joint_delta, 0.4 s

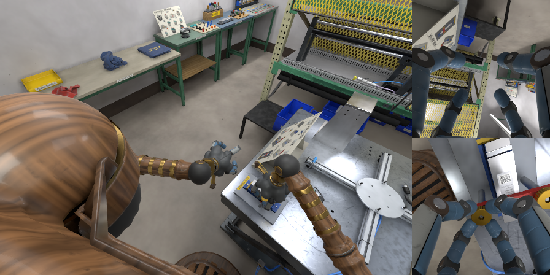R joints 33 35 -84 112 37 -111 136, 512 3 130, -1 0 -100, 32 -95 0, 26, tips 0 -23 179, 23 -1 178, 0 23 179, -22 0 179. L joints 87 58 -132 141 -12 -72 41, 562 239 228, 82 0 -58, -49 52 -70, 72, tips 0 46 179, 46 0 179, 0 -45 178, -45 0 179. Torso joints 483. Base. Camera 99 47 924, 53 38 -76, 57 -82 0

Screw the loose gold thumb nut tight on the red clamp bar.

R506578436505568553323507t500496499i504500499m499505499r496499500 L500500500500500500500501t500500500i500501500m500500500r499499499 B500500500
